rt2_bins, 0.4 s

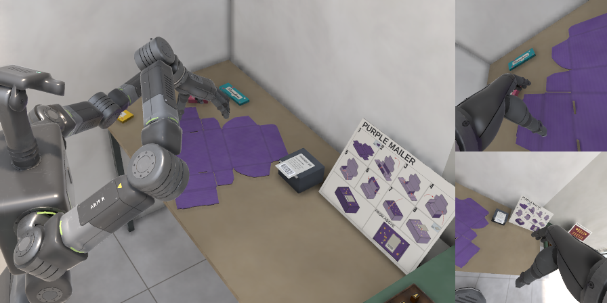R 433 63 1289, 0 0 -100, 100 0 0, 96, tips 15 -12 123, 21 106 124, 4 106 125, -13 107 122, -28 104 102. L 509 674 845, -2 -11 -99, -89 -44 7, 96, tips 15 12 123, 21 -106 124, 4 -106 125, -13 -107 122, -28 -104 102. Base. Camera 215 -1038 2166, 19 72 -67, 97 -26 0

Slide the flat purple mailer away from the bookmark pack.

0 128 128 128 128 128 128 0 128 128 128 128 128 128 128 128 128 128 128 128 128 128 128 138 117 117 132 135 121 0 128 128 128 128 128 128 128 128 128 128 128 128 128 128 128 128 128 128
